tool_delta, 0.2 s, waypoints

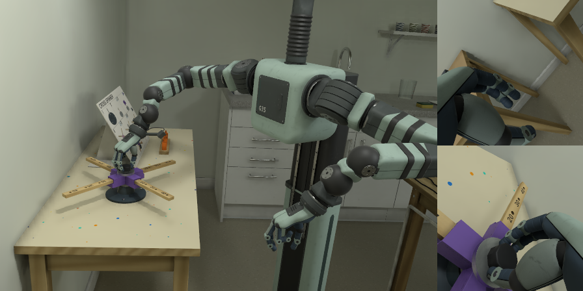R -283 515 1260, 0 100 -1, -73 0 -69, 25, tips 13 21 104, 20 58 105, 4 58 105, -9 34 52. L 190 503 810, 2 100 0, 100 -2 4, 34, tips 12 -16 104, 20 -63 106, 5 -63 105, -8 -34 56. Base. Camera 620, 2 31 95, 100 -7 0

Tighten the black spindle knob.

R499501500500500545485t501517495i499492498m501492497r500500499 L500500500500500500501t500500500r500500499 B500500500
